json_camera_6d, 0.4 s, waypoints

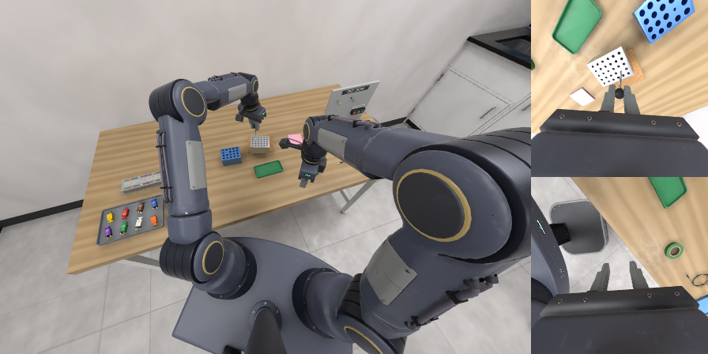R 135 8 616, 0 54 84, 29 -80 52, 36. L -48 -235 826, 9 41 91, -85 -44 28, 15. Camera 738, 0 -54 -84
{"right": {"position": [0.135, 0.008, 0.616], "rotation": [-0.957, -0.245, 0.158, 0.291, -0.803, 0.520], "gripper": 0.036}, "left": {"position": [-0.048, -0.235, 0.826], "rotation": [-0.513, 0.802, -0.307, -0.854, -0.438, 0.281], "gripper": 0.015}}

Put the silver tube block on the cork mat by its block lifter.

{"right": {"position": [0.135, 0.008, 0.616], "rotation": [-0.957, -0.244, 0.157, 0.290, -0.803, 0.520], "gripper": 0.036}, "left": {"position": [-0.052, -0.271, 0.859], "rotation": [-0.495, 0.813, -0.307, -0.865, -0.424, 0.270], "gripper": 0.000}}
